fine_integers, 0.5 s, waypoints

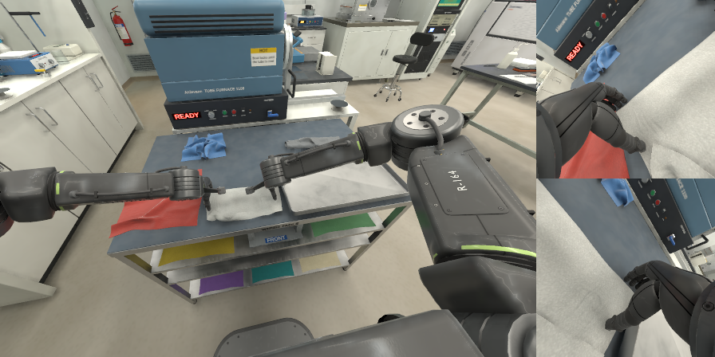R 541 -108 17, 1 -17 -98, 100 4 0, 70, tips 13 -2 104, 18 81 106, 3 81 105, -11 81 102, -23 82 89. L 541 111 16, 0 0 -100, -100 0 0, 70, tips 12 2 104, 18 -81 105, 3 -81 105, -11 -81 103, -23 -80 90. Base. Camera 133 -15 504, 68 -13 -72, -19 -98 0
54057,-10791,1679,20829,21717,-1794,7004,1263,-196,10442,1783,8074,10557,308,8062,10523,-1067,8116,10227,-2325,8157,8883,54080,11090,1557,-22203,22163,-10,7022,1222,216,10440,1769,-8078,10523,298,-8054,10527,-1083,-8090,10252,-2316,-8047,8960,0,0,0

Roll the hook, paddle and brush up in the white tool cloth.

54063,-10805,1675,20830,21709,-1787,6353,1277,252,10458,1782,7848,10558,309,7703,10523,-1065,7741,10226,-2325,7818,9028,54095,11095,1543,-22199,22163,-17,6171,1222,-184,10490,1765,-7580,10521,300,-7695,10527,-1079,-7533,10252,-2331,-7635,9133,-1,-20,-1
